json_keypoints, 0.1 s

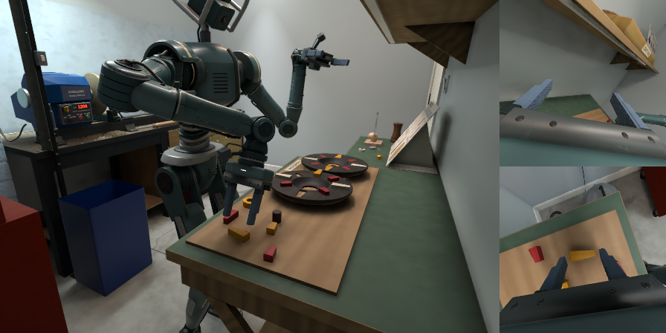R 379 -376 913, -5 -37 -93, -99 14 0, 61. L 444 185 1288, 78 -62 -7, -60 -77 22, 110. Base. Camera 680 -896 1228, -44 84 -31, 88 47 1
{"right": {"points": [385.6, -331.0, 1024.5, 419.2, -381.5, 913.4, 339.3, -370.5, 913.5]}, "left": {"points": [349.8, 259.2, 1296.7, 404.9, 134.5, 1302.5, 482.2, 235.1, 1274.2]}, "base": [0.0, 0.0, 0.000]}

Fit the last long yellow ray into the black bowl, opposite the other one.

{"right": {"points": [387.0, -339.3, 1017.1, 419.7, -390.5, 906.0, 340.0, -377.8, 906.0]}, "left": {"points": [349.9, 259.4, 1296.7, 404.9, 134.6, 1302.4, 482.3, 235.2, 1274.2]}, "base": [-0.1, -0.1, 0.000]}
